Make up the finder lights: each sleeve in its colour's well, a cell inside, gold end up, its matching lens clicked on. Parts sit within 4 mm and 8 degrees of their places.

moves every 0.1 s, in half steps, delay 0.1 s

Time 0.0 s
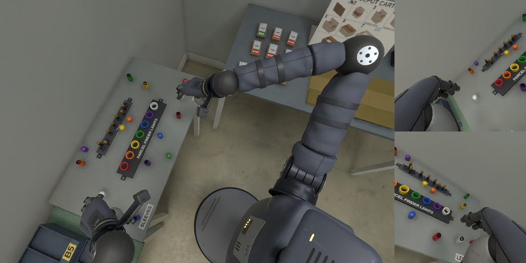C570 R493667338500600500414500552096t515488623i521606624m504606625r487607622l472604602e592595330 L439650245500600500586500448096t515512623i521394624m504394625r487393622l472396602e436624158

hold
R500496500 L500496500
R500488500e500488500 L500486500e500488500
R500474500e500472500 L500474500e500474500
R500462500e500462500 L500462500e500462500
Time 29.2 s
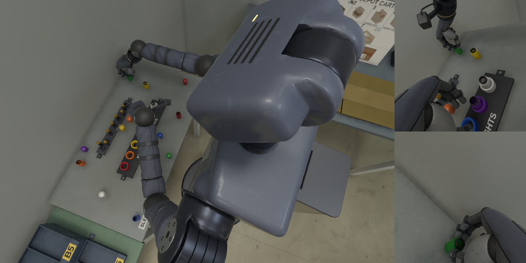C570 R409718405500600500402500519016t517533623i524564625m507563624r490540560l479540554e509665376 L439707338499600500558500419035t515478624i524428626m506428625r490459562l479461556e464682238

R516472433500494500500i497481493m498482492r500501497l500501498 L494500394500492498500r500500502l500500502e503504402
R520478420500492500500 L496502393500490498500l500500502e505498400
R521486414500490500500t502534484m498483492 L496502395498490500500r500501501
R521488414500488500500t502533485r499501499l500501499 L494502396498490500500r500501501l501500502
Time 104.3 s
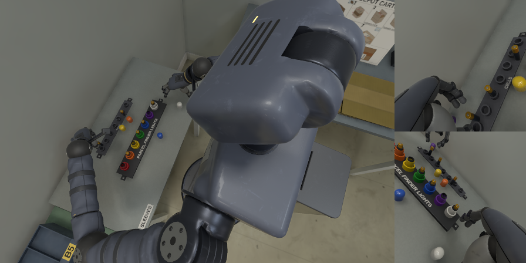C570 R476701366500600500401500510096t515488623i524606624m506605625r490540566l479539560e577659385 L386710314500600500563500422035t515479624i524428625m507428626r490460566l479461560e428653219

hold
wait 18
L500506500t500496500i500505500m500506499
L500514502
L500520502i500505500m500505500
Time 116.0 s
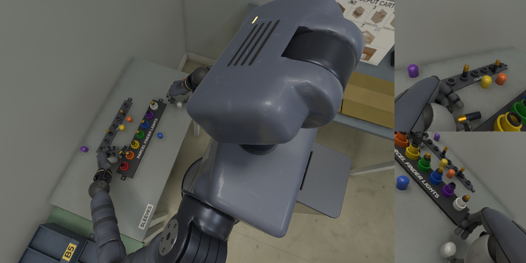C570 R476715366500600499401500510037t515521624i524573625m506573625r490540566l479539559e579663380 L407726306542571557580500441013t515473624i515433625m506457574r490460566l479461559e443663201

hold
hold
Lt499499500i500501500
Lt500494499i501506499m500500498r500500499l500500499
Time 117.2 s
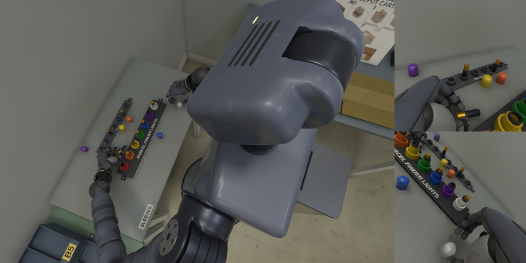C570 R476715366500600500401500510037t515521624i524573625m506573625r490540566l479539559e579663380 L407726307542571557580500441003t516466623i516440624m507457567r490460560l479460554e443663200

L500488500r499498500l500499500
L500472500i500502500
L497454496498500500500t500498500m500500501
L495444491493502505500t500497499i500503499
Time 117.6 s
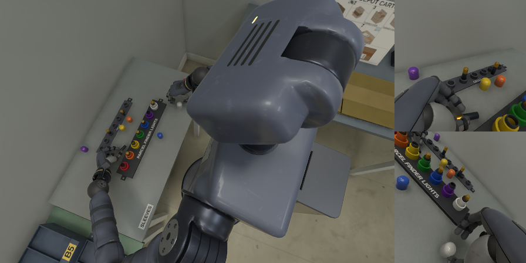C570 R476715366500600499401500510037t515521624i524573625m506573625r490540566l479539559e579663380 L407719306541572556580500441000t516464623i516442624m507456566r490458560l479459554e442660198

L493454483484502513500t499501501i499500501m500501508r500501506l500502506
L492470477476500518500t499499501i499501501
L490482475473500520500i500501501r500501505
L488488477471500523500t500497500i501504500
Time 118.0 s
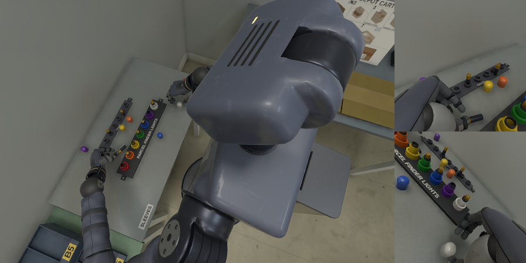C570 R476715366500600500401500510037t515521624i524573625m506573625r490540566l479539559e579663380 L405713301533584543580500440000t515463624i516443625m507457574r490460565l478461559e439654194

L491492483473500522500t500496500i500505500
L495496491484500513500i500505500
Lt500497501i500504500
Lt500499500i500502499
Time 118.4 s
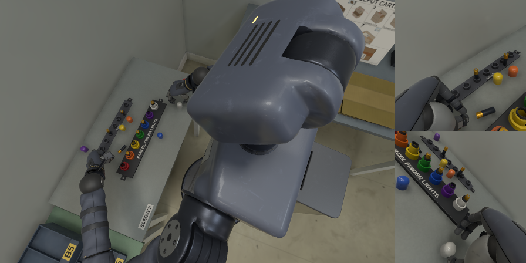C570 R476715366500600500401500510037t515521624i524573625m506573625r490540566l479539559e579663380 L403713298524592532580500440000t515460625i516447626m507457574r490460566l478461559e439654194

Lt501497499i501505499
L503502508505500495500t500501499i500499500
L506506515513502490500t500508500i498487502
L509512521520504485500t500514500i498480501
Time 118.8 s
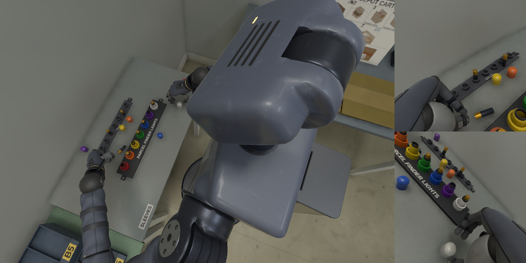C570 R476715366500600500401500510037t515521624i524573625m506573625r490540566l479539559e579663380 L404713300528589536580499440000t515463624i516446626m507457574r490460566l478461559e439655194

L512514523523504480500t500513500i499485499
L512516524525504478500
L510516525527504480500
L507520521522504484500
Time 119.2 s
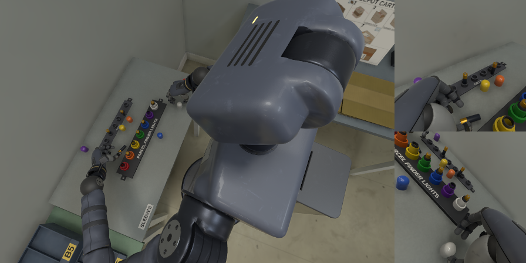C570 R476715366500600500401500510037t515521624i524573625m506573625r490540566l479539559e579663380 L407716306541576550578499437016t515475624i515431625m507457574r490460566l478461559e438656197

L506522515513502490500
L503512510
L502504502
hold
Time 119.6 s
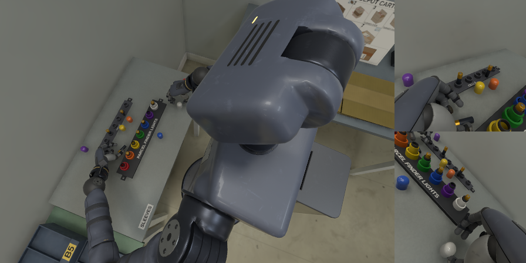C570 R476715366500600500401500510037t515521624i524573625m506573625r490540566l479539559e579663380 L408719308545571554577500436017t515475624i515431625m507457574r490460566l478461559e439659200

hold
L500506500t500498500i500502500
L500512500t500493499i500505499
L500520500502498500500t500499500i500502500
L500524500t501493499i501506499m500500499r500500499l501500499
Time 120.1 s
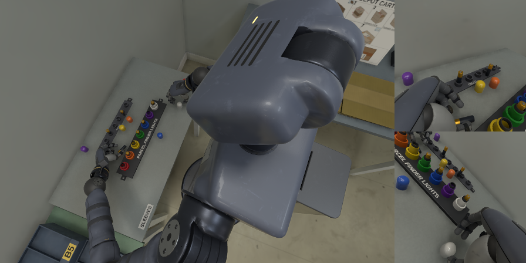C570 R476715366500600500401500510037t515521624i524573625m506573625r490540566l479539559e579663380 L408721308545571555577500437011t515471624i515434625m507457574r490460566l478461559e441661201

L502524498t500502501i500499501m499500500r501500500l501500500
L500520500r500500501
L500514500r500500501
L500510500t500502500
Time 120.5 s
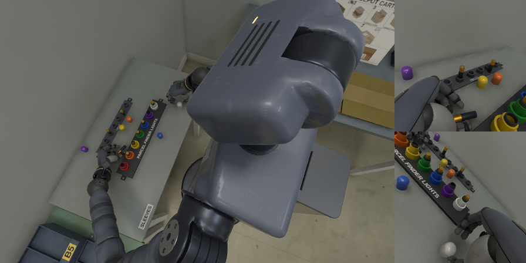C570 R476715366500600500401500510037t515521624i524573625m506573625r490540566l479539559e579663380 L408726308545570555578500437012t515473625i516433626m506457574r490460566l479461559e442663202

hold
hold
hold
Lt498495500i499505500
L502502500i500505500
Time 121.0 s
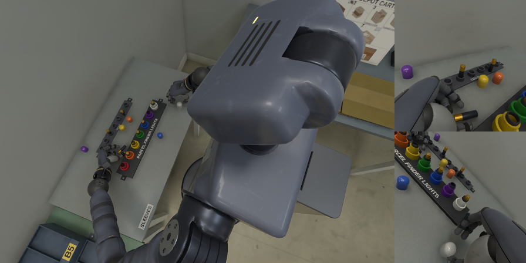C570 R476715366500600500401500510037t515521624i524573625m506573625r490540566l479539559e579663380 L407726308545570555578500437013t516473625i516434626m506457574r490460566l479461559e443664203

Lt499494500i500506500
Lt499494500i501507500
Lt499494500i501506500
L500502500t498494499i500507499
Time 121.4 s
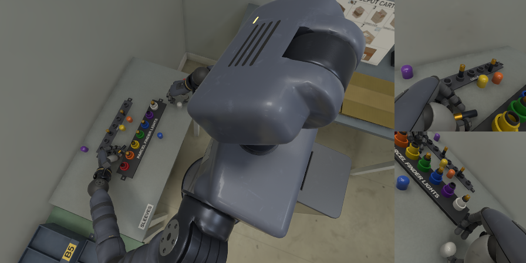C570 R476715366500600500401500510037t515521624i524573625m506573625r490540566l479539559e579663380 L408726308545570555578500437003t517467625i516441626m506457574r490460566l479461559e443663203

Lt498497499i500503499
Lt499493498i501507498m500500499r500500499l500500499
Lt500489496i502511496m501500497r500500497l500500498
Lt500486495i502512495l501500497
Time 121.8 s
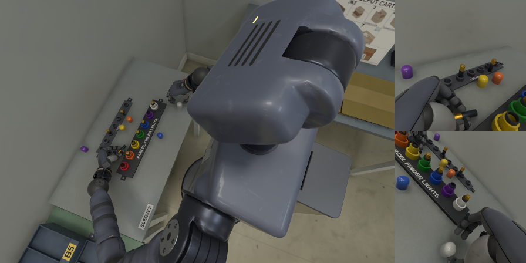C570 R476715366500600500401500510037t515521624i524573625m506573625r490540566l479539559e579663380 L408726308545570555578500437001t517466625i516443626m506457573r490460565l479461559e443663203

Lm500500497r500500497
Lt499491497i501509497m500500497r500500497l501499497
Lt499490497i501510497m500500497r500500497
Lt500489497i502511497m500500497r500500497l500500498
Lt500487496i502512496m500500497r500500497l500500498
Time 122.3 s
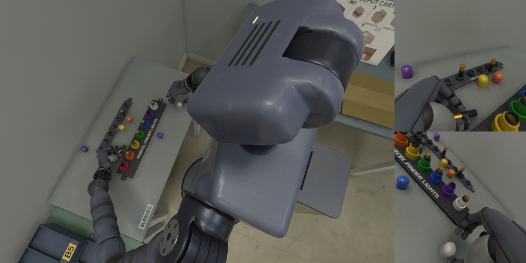C570 R476715366500600500401500510037t515521624i524573625m506573625r490540566l479539559e579663380 L408726308545570555578500437001t517466624i516443626m506456568r490460560l479460554e443663203

Lm500500497l500500498
Lm500500497r500499497l500499498
Lm500500497
hold
Li502512496m500499498r499499499l500499499
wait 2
L500498500r500498499
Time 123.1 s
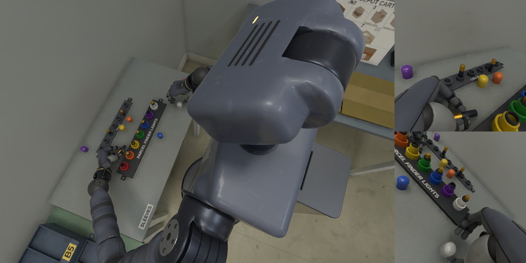C570 R476715366500600500401500510037t515521624i524573625m506573625r490540566l479539559e579663380 L408726308545570555578500437001t517465624i516443626m507455563r490459557l478459551e443663203

L500492500e491490495
L500482500t500489497i502511496
L500470498t500493498i501507498
L499454496498500502500t500494498i501506498m500500502r500501501l500500501
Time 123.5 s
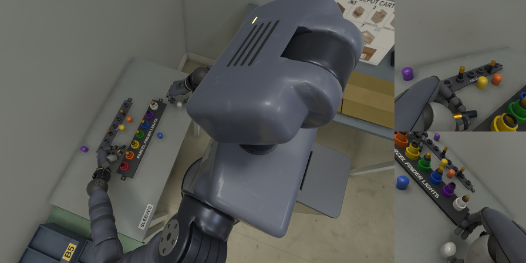C570 R476715366500600499401500510037t515521624i524573625m506573625r490540566l479539559e578663380 L408722308545571555578500437001t516466625i516443626m507455563r490457556l478459551e440661201

L497446492493500505500m500500503r500501502l500500502
L491456483484502513500t501493498i501507498r500501502
L490472475477502520500t501491498i501508497
L490484473473500522500t501490498i501509497l501500500
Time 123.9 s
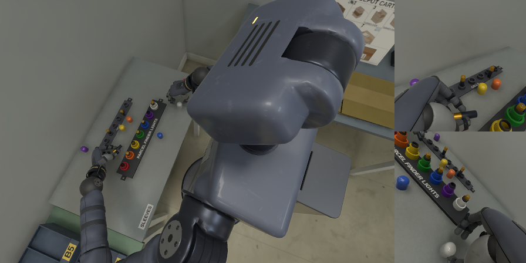C570 R476715366500600500401500510037t515521624i524573625m506573625r490540566l479539559e578663380 L406714304538580546577500436001t516466624i516443626m507455565r490458558l478459553e436652195

L490490477473500522500t501492498i501508497m500500499
L491492479473500522500t501493498i501507498
L491494481473500524500t501494498i501506498m500501500
L491498483471500525500m500501501r500500501l500501501
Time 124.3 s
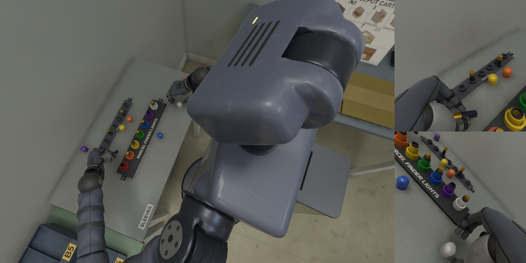C570 R476715366500600500401500510037t515521624i524573625m506573625r490540566l479539559e578663380 L404712299523593529577500436001t516466625i516443626m507455565r490458558l479459553e435651194

L493498483471500525500e493498509
L493496483473500524500m500500501
L494498485473500522500
L496500486471500523500
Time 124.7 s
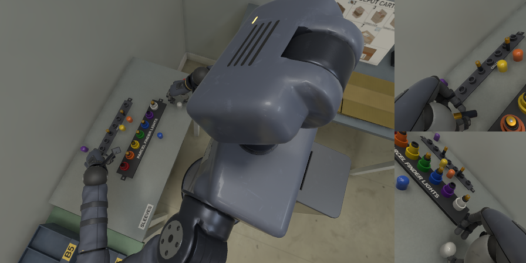C570 R476715366500600500401500510037t515521624i524573625m506573625r490540566l479539559e578663380 L402712294506599508577500437001t516466625i516443626m507456566r490458559l478460554e434651196

L494500485471500525500
L496502484473500524500
L496502484473500522500
L496502484471500523500
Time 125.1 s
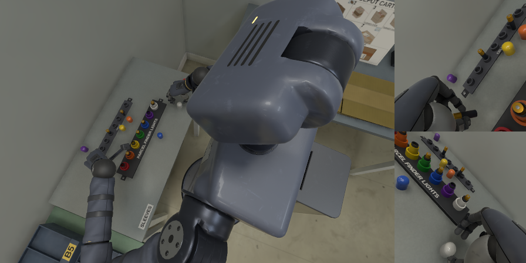C570 R476715366500600500401500510037t515521624i524573625m506573625r490540566l479539559e578663380 L400713290489599487577500437001t516466625i516443626m507456566r490458559l478460554e433653201

L493502483471500525500
L494504485473500524500
L493506483473500522500e494504525
L493506481471500523500
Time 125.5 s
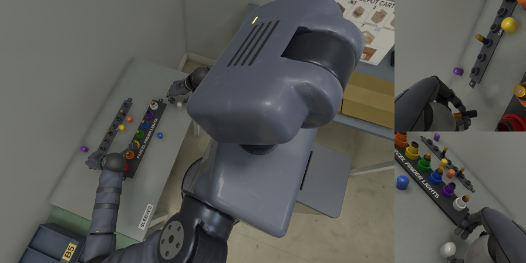C570 R476715366500600500401500510037t515521624i524573625m506573625r490540566l479539559e578663380 L398713285473590467577500437001t516466625i516443626m507456566r490458559l478460554e432654206

L490508477471500525500
L490512475473500522500
L490516473473500522500
L491520479480500517500
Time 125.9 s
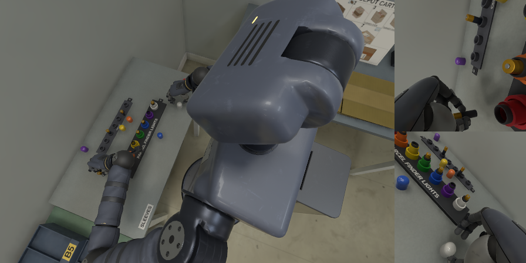C570 R476715366500600500401500510037t515521624i524573625m506573625r490540566l479539559e579663380 L395715279458576449577500437001t516466625i516443626m507456566r490458559l478460554e433656210

L494522485487500510500
L497516492
L500506498498500502500
hold
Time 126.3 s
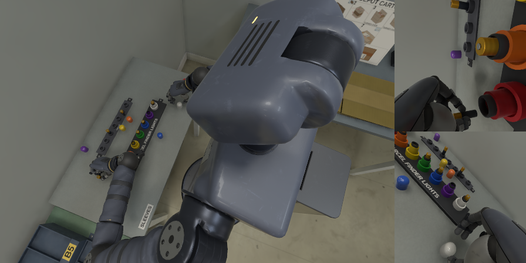C570 R476715366500600500401500510037t515521624i524573625m506573625r490540566l479539559e579663380 L394718277455570445577500437001t516466625i516443626m507456566r490458559l478460554e433658211

hold
L502504500502500502500
L502510498505500505500
L502514498
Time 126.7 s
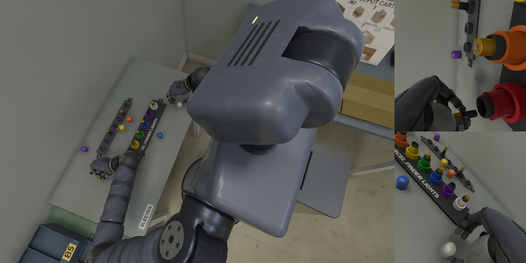C570 R476715366500600499401500510037t515521624i524573625m506573625r490540566l479539559e579663380 L394719277453570446577503437001t516466625i516443626m507456566r490458559l478460554e434658211

L500512498
L500510500
L500508500
hold
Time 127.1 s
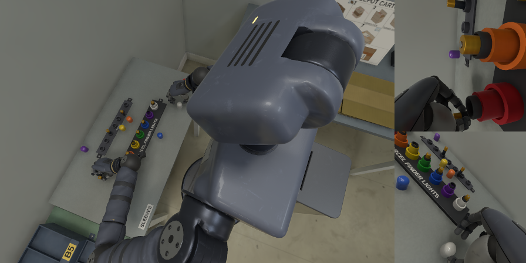C570 R476715366500600500401500510037t515521624i524573625m506573625r490540566l479539559e579663380 L394721277453570446577504437001t516466625i516443626m507456566r490458559l478460554e435659211

hold
hold
Lt501497499i500503499
L500498500t500499500i500501500
Lt500501500i500499500
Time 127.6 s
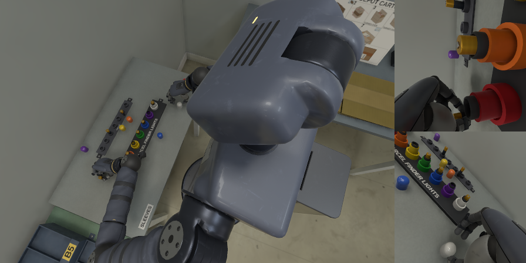C570 R476715366500600500401500510037t515521624i524573625m506573625r490540566l479539559e579663380 L394721277453570447577504437002t516466625i516442626m507456566r490458559l478460554e435659211

L500500500t500503500i500497500
L500502500t500504500i500496500
L500500500t499508500i499491500m500500502r500500502l500500501
L500488500t499506500m500499503r500500503l501501503
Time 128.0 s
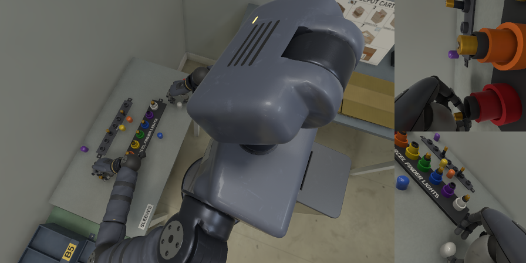C570 R476715366500600500401500510037t515521624i524573625m506573625r490540566l479539559e579663380 L394721277453570447577504437009t516471625i516437626m507456567r490458559l478460554e435659211

L500472500m500499504r500500503l501502503e489486496
L500458500502502498500l501502503e486480490
L500452498505502495500r500500502l500500502e487476482
L497460496512502486500m499500502r500500502l500500502
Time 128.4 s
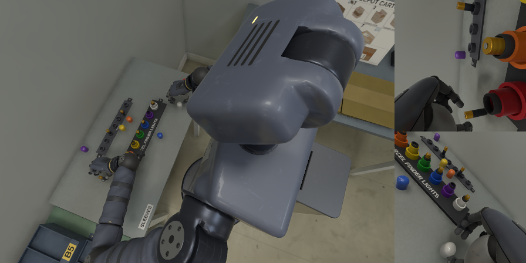C570 R476715366500600499401500510037t515521624i524573625m506573625r490540566l479539559e579663380 L394713277454572448577504436016t515475625i515432626m507455571r490458563l479462558e432656209

L497472494521504479500
L497478492524506474500r500501501l500500501
L497480492524506474500m500500501r500501501
L495482495524504474500m500500501r500501501
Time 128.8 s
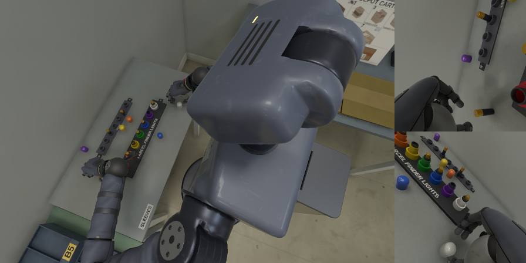C570 R476715366500600500401500510037t515521624i524573625m506573625r490540566l479539559e578663380 L394709276466586463575501434016t515475625i515432626m506455572r490459565l479461559e432649199

L497484494524504474500r500501501
L497484494524506474500m500501501
L495484495524506474500
L495482493524506474500m500501501
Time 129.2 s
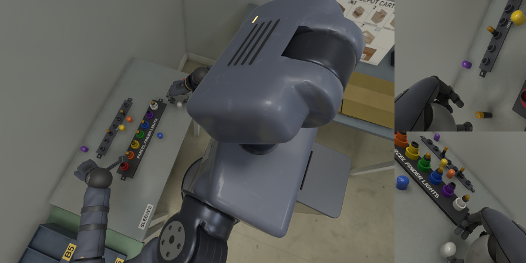C570 R476715366500600499401500510037t515521624i524573625m506573625r490540566l479539559e579663380 L394706276482597481572500431016t515475625i515432626m506456573r490460566l479461559e433643190

L495482493524506474500m500500501
L495482493523504476500
L497484494519504481500
L500490498513502490500
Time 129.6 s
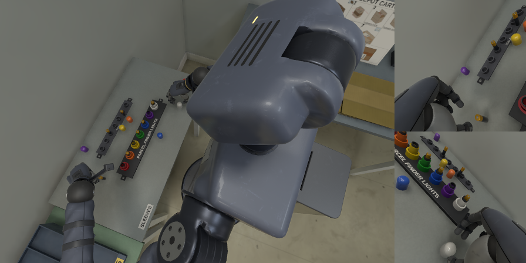C570 R476715366500600500401500510037t515521624i524573625m506573625r490540566l479539559e579663380 L394702275500600500569500428016t515475625i515432626m506456574r490460566l479461559e435637183

L500496500
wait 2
Lt500501500i500498500m500500501
L500500498t499509501i501489501m500499510
Lt499522501i503477501m499487533
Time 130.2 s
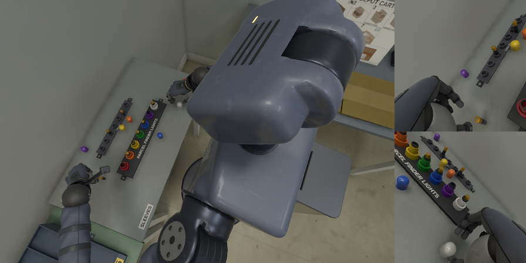C570 R476715366500600500401500510037t515521624i524573625m506573625r490540566l479539559e579663380 L394701275500600500569500428017t515475625i515430626m506457575r490460566l479461559e435636182

Lt500531499i506470499m497459547
Lt501528497i507475497m498447538
Li506485497m501458517
Lm502475502
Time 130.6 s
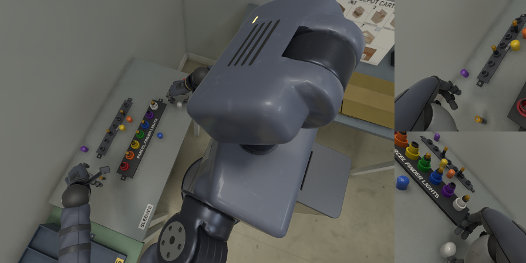C570 R476715366500600500401500510037t515521624i524573625m506573625r490540566l479539559e579663380 L394701275500600500569500428088t515508624i522398625m504412625r490460566l479461559e435636182

Lm502487499
hold
hold
hold
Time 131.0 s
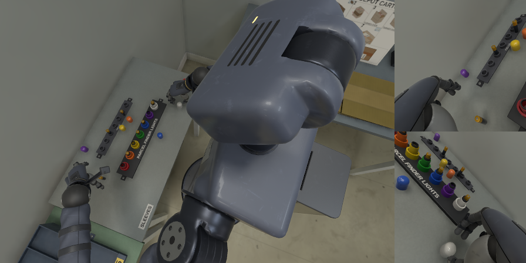C570 R476715366500600500401500510037t515521624i524573625m506573625r490540566l479539559e579663380 L394701275500600500569500428096t515512623i524394624m506394625r490460566l479461559e435636182

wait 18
R502510502
R502520502
R502530502
R500532500
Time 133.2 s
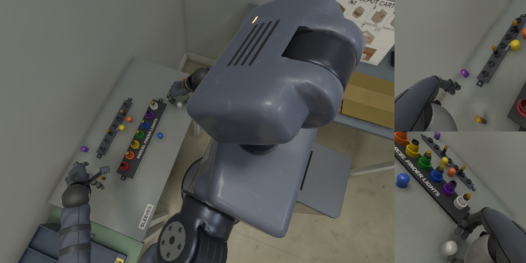C570 R476718366500600499401500510037t515521624i524573625m506573625r490540566l479539559e579664379 L394701275500600500569500428096t515512623i524394624m506394625r490460566l479461559e435636182

R500528500
R500520500
R500510500
hold
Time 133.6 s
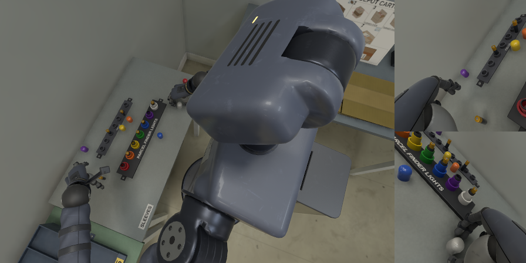C570 R476724366500600499401500510037t515521624i524573625m506573625r490540566l479539559e579665377 L394701275500600500569500428096t515512623i524394624m506394625r490460566l479461559e435636182

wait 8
R500502500t500502500i500498500m500497500 Lt500494501i500505501m500503500
Rt500510500i500490500m500490500 L500502500t500484501i500515501m500511500
R500502500t500503500i500499500m500499500 Lt500484501i500515501m500513500
Rt500508499i499497500m500497499r500500498l500500499 L500502500t499486500i500512500m500512500
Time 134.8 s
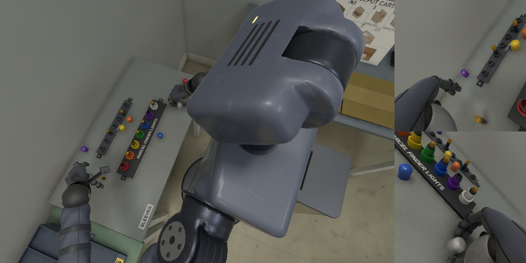C570 R476724366500600500401500510026t515526624i524567625m506567626r490540566l479539559e579665377 L394702275500600500569500428083t516501624i524405626m506401625r490460566l479461559e435636182

Rt500503500i500495500m500496500r500500501l500499500 L500504500t499486500i500512500m500512500
Ri500496500m500495500r500500501l500500501 L500506500t500485500i500512500m500512500
Rt500498500m500498500l500500501 L500506500t500486500i500512500m500512500
Rt501505499m500500499r500500499 L500506500t500489500i500512500m500512500
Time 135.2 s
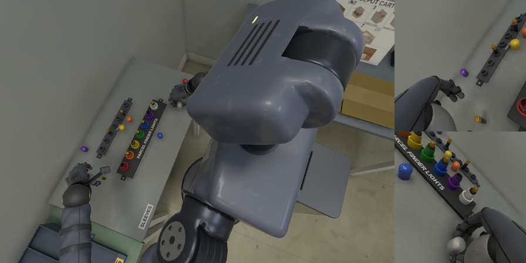C570 R476724366500600500401500510022t515528624i524565626m506565626r490540566l479539560e579665377 L394703275500600500569500428050t515484624i524420625m506417625r490460566l479461559e435637182

R500496500t501511497i499497499m500498498r500500497l500500497 L500508500t500491500i500512500m500512500
R500490500t501515496i499495498m500496498l501500497 L500510502t500493500i500506500m500512500e496498503
R496480501t501512496i499494498m500495498r500500497 L502512502t500498500i500505500m500505500
R488472500t501512497i499493498m500493498r500500497l501501497 L500510500t500498500m500505500
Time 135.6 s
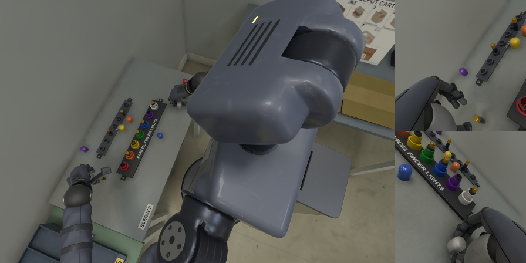C570 R476723366500600500401500510019t515531623i523566625m506565625r490540563l479539557e578665378 L394705275500600500569500428026t515473624i524432626m506432625r490460566l479461559e435637183

R475464498500498500500r500500497 L500512500500500498500t501493498i499506499m500503499r500500499
R465462497r500500497l500500498 L500514500t500499500i500501500m500502500r500500501
R455462497500496500500m500494498r500500497l500500498 L500514500t501492498i499504499m500504499r500500499
R449464496500496500500 L500512500t500503501i500498500m500500501r500500501
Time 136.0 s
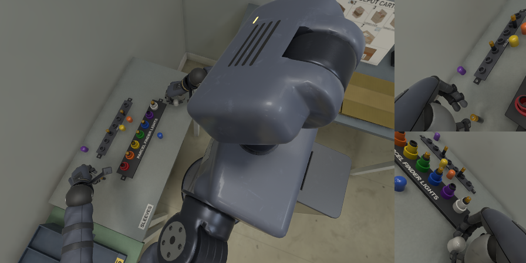C570 R470715366500600500400500509019t515531624i523565625m506565625r490540560l479540554e571667380 L394707275501600500569500428019t515469624i524436625m506435625r490460566l479461559e435638184

R445466498500496500500r500501498l500501498 L500510500
R445468498500494500500 L500510500
R445470498500494500500 L500510498
R445472496500496500500r499501499l500501499 L500508498
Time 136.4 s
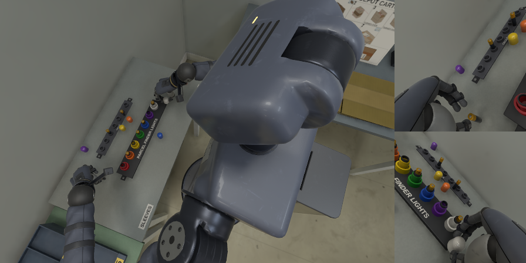C570 R458708365500600500400500505019t515531624i523565625m506565625r491541558l479541552e558670382 L394710275501600500569500428021t515471624i523435625m506435626r490460566l479461559e435639184

R449476496500496500500 L500506500
R453482497500496502500 L500504500
R461492498t502512497r500501499 L502504500
R471500498
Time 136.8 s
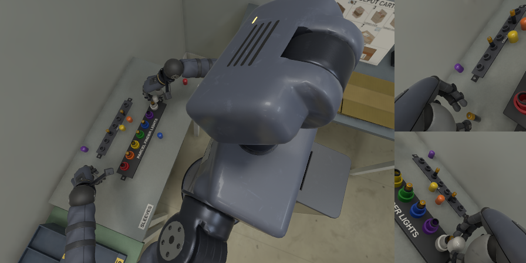C570 R447703364500600500400500502019t515531624i523565625m506565625r490542557l478542552e547672381 L393711275501600500569500428022t515472624i523435625m506435626r490460566l479461559e435639184

R484508500 L502502502
R494510501
L500500500
hold
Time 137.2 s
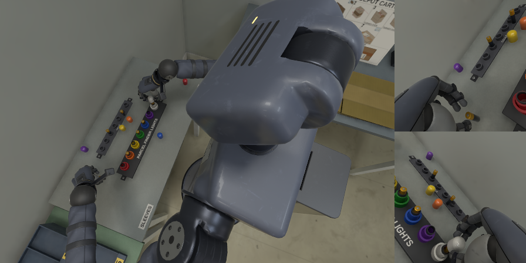C570 R444705364500600500400500502019t515531624i523565625m506565625r490542556l478542551e545672380 L394712275501600500569500428022t515472624i523435625m506435626r490460566l479461559e435640184

hold
R502512500 L500506500
R502522502 L500514500
R502526502 L502520500
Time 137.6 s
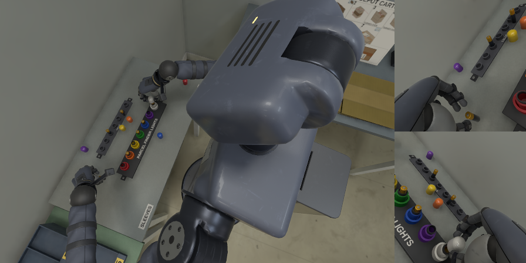C570 R444707364500600500400500502019t515531624i523565625m506565625r490542556l478542551e546673380 L394713275501600500569500428022t515472624i523435625m506435626r490460566l479461559e435640185

R502524500 L502522500
R500520498 L500520500
R500516500 L500514500
hold
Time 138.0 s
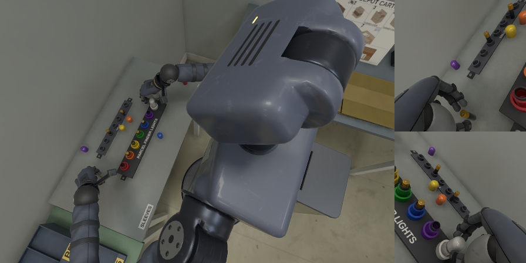C570 R444712364500600500400500502019t515531624i523565625m506565625r490542556l478542551e547673379 L394717275501600500569500428022t515472624i523435625m506435626r490460566l479461559e436642186

L500502500
hold
R500500500
Rt502516494i499492498m499492497r500501500
R500504500t503529488i498485495m499486494
